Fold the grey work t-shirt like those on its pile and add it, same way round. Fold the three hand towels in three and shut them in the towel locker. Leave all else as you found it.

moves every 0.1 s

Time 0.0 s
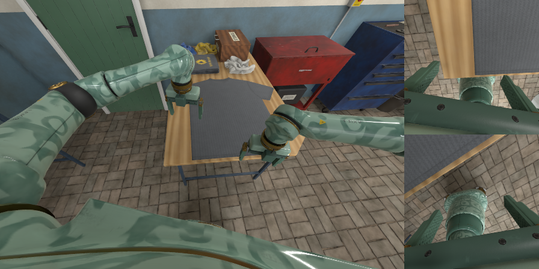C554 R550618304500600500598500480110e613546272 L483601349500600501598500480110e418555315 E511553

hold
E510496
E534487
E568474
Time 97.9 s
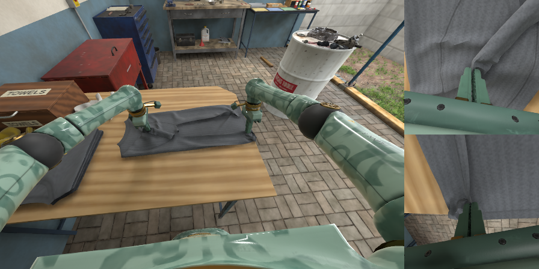C553 R559636357505595470485531594002e573562306 L431630361498599513515513402004e403566287 E495552

hold
hold
hold
hold
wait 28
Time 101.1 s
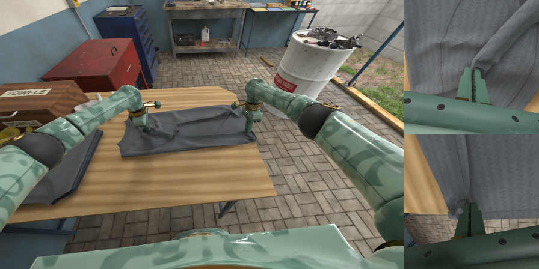C553 R559636357505595470485531594002e573562306 L431630361498599513515513402004e403566287 E495552

R499500503504500500500 L499501505502499501500
R499500506507500501500 L498502511504499501500
R499500507509500502500 L498501512505500501500
R499499506509500502510 L498501510505501501510
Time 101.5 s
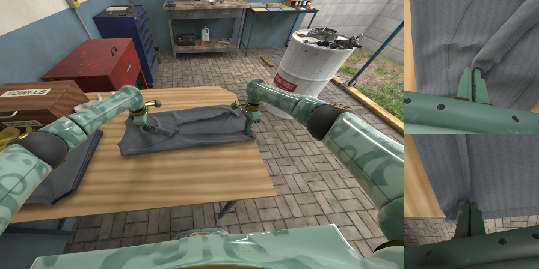C553 R558637359504598480485520597002e578561305 L430631365497598518515519403009e405566288 E495552

R499499505508500501507 L499501508504500500505
R499500505506500501510 L499500506503500500503
R499500504505500501500 L499500505502500500500
R499500504504500501507 L499500504502500500508
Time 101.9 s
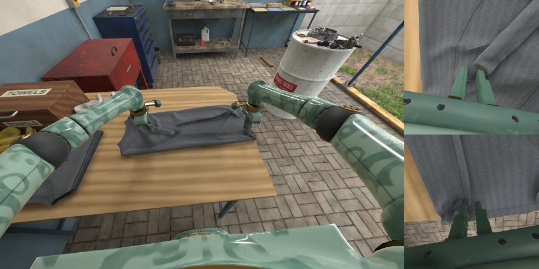C553 R558637361502599488485512598022e583561304 L430632368497598522515522404026e406567288 E495552

R499500504504500501500 L500499504
R499501504505500501500 L499499506502500501500
R499500506505500501500 L499499510504500501500
R500500508504500501500 L499500514505500501500
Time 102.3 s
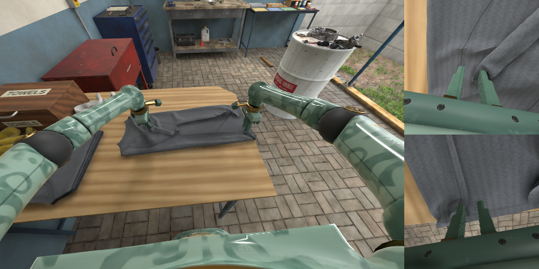C553 R558637364501600495484505599022e584562303 L429632371496596526515526405025e407567289 E495552

R499499510504500501500 L499500518506500501500
R499500511504500501500 L499500521506500501500
R499499512504500500500 L499499522506500501500
R499499511505500500500 L499499522507500501500
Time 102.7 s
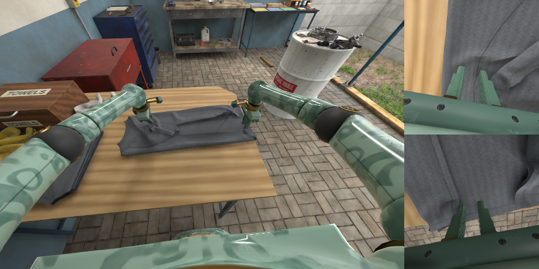C553 R557637369500600500484500599022e582562304 L429632380494594534514534407025e414566292 E495552

R498498510505500501500e499496502 L499499519507500501500
R499498508504500501500 L499498514506500501500
R500492505 L500492509
R500486502501500500500 L499485505
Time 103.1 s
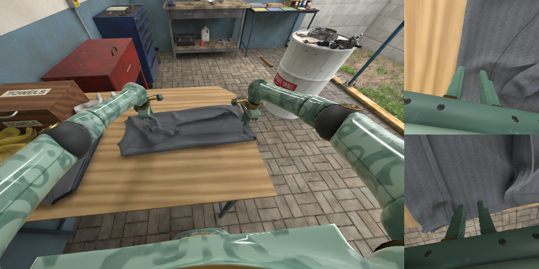C553 R557635372499600505484495599022e582561304 L429630386494592540514540409025e418565294 E495552

R500480501 L500478503
R500476500500500500503 L499475501500499500500
R500477498500502500500 L499475498498498499500
R501480496499504500503 L499479494494496498504
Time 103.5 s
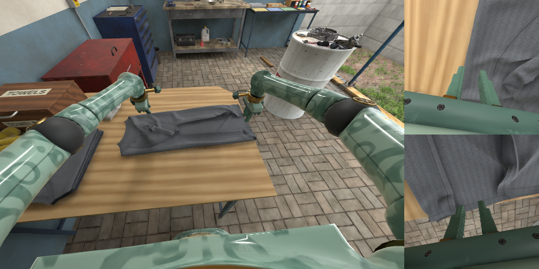C553 R557626372500600505486495599028e585556304 L428620386494592537516538409025e416561294 E495552

R502481492498505500500 L498480490492495498500
R503481489498505500500 L497481486492495498500
R505481485499504500500 L495481481492495498500
R505481481499504500505 L493481477492494497504
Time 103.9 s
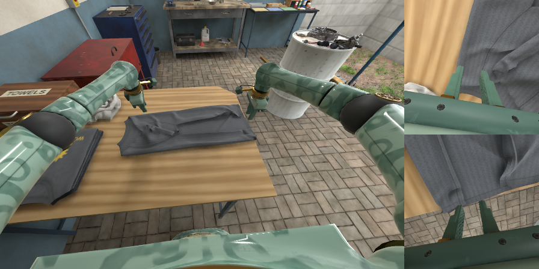C553 R559618367500600504493496600033e592552303 L427612379494596526524527407034e413557295 E495552

R507483478498505500500 L493482473492494497500
R508482475498505500500 L492483469492495498500
R508482471498504500500 L490483465492495498500
R509483468498504500505 L489483461491495497504
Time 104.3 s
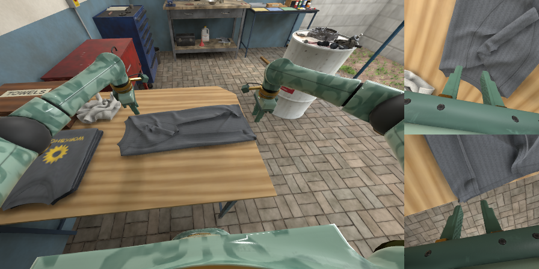C553 R562610356500600503500497600038e602548297 L423605366496599515533516407038e402556290 E495552

R510484466498505500500 L489484457491495497500e468491483
R511484464498505500500 L488485454491495497503
R512484461498505500500 L488486451491495497500
R511486461498504500500 L488487452492495498500
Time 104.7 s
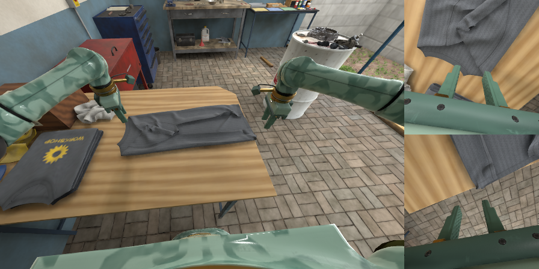C553 R566604341501600501508499600038e613544289 L418598347499600504540504408040e387553281 E495552

R507491474 L492491468494496499500
R502497491499501500503 L497497488
hold
hold
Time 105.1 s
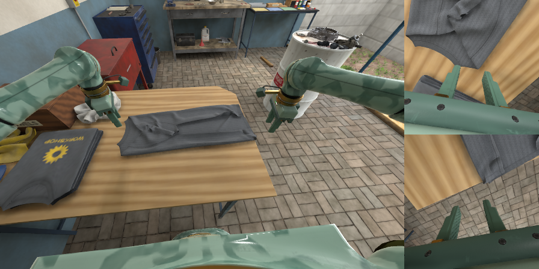C553 R567602337501600501509499600041e617542284 L416597341500600500542500409040e382551277 E495552

hold
hold
hold
R494500502500492500505 L504504500500495500505
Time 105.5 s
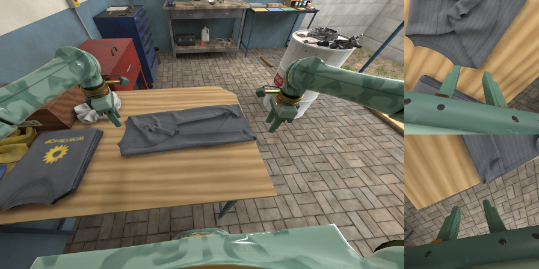C553 R567602337501600500508499600041e617542285 L416597341500600500543500410040e383551277 E495552

R488501504500484500510 L508507499500489500510
R485502505500481500500e490499511 L510509499500486500500
R484502506500481500505e489500511 L510509499500485500505
R485503505500482500500 L509510499500486500500
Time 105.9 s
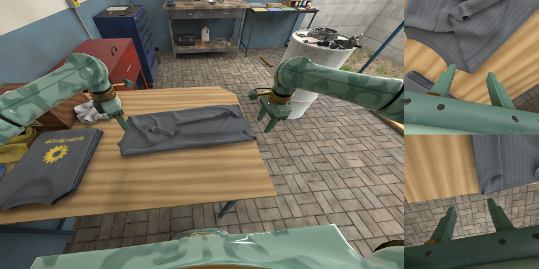C553 R560603340500600500480500598056e613543289 L421601341500600500561500421055e384552278 E495552

R486504505501482500504 L509510499500486500505
R486505505501481500500 L509510499500486500500
R486506505500481500506 L509510499500486500505
R486507504500482500500 L508511498500486500500
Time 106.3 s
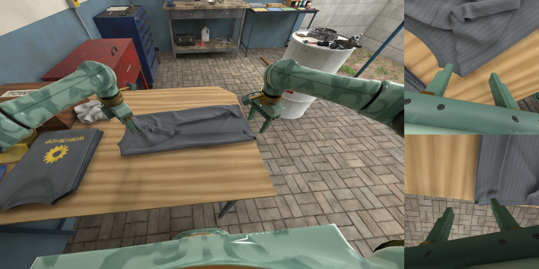C553 R555606342501600500454501589066e608545293 L424606341500600499576500435065e385553279 E495552

R486508505501482500504 L509511498500486500505
R487508505501482500500 L509511498500486500500
R487509504501481500506 L508511498501486500505
R487509505501481500500 L508512498501486500500
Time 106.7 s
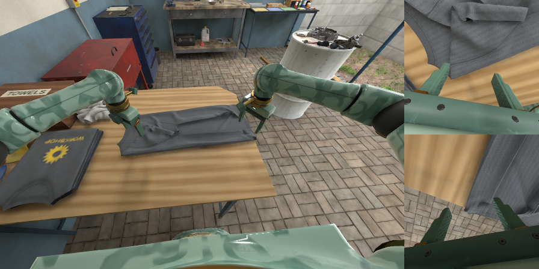C553 R549610344501600500431500573076e603549296 L428611340500600500588500452075e387555280 E495552

R487510505500482500504 L508512499500487500505
R487510504500482501500 L508512499500486500500
R488511504501482501506 L507512498500486500505
R488511504501481500500 L507512497500486500500
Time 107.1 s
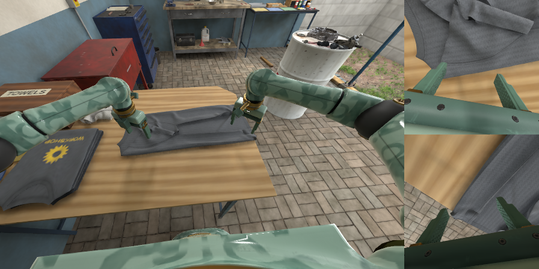C553 R543615346500600500414500551086e598553299 L431617340500600500596500472085e388557281 E495552

R488511504501481500504 L507512498500487500505
R489511505501482500500 L507513498500487500500
R489512504501482500504 L507513498500486500503
R489514504501482500500 L506513498500488500500
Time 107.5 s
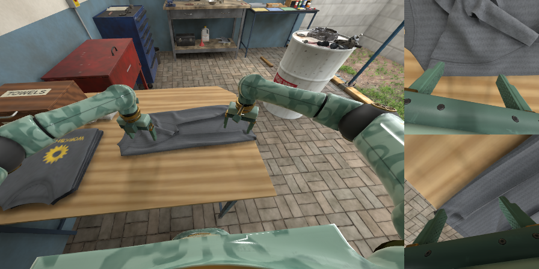C553 R539620348500600500403500525094e593557301 L434622339500600499600500492093e390559281 E495552

R489515504501482500503 L506514498501489500503
R489517504501483500500 L507514497501490500500
R490519504501483500503 L507514497500490500504
R490521503501482500500 L506515497500490500500
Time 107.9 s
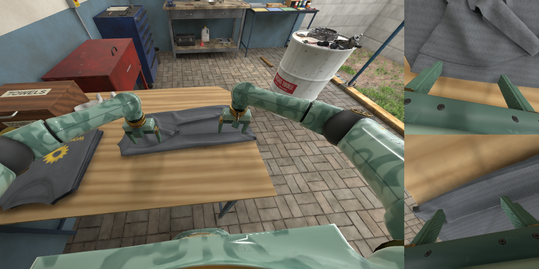C553 R534628350500600500400500499100e587562302 L437629338500600500600500507100e392562282 E495552

R491520503501483500500 L505515497500491500500
R495513502500490500500 L503509498500494500500
hold
hold
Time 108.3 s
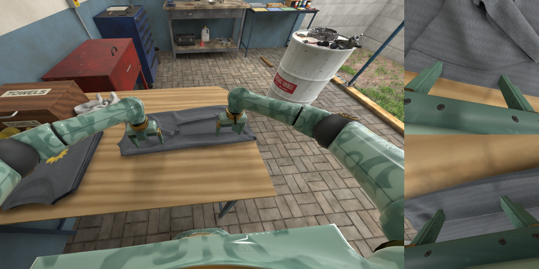C553 R532633351500600499401500486100e584566302 L438632338500600500599500514100e393564282 E495552

R500500499501500500500
hold
hold
R500504499 L500504499
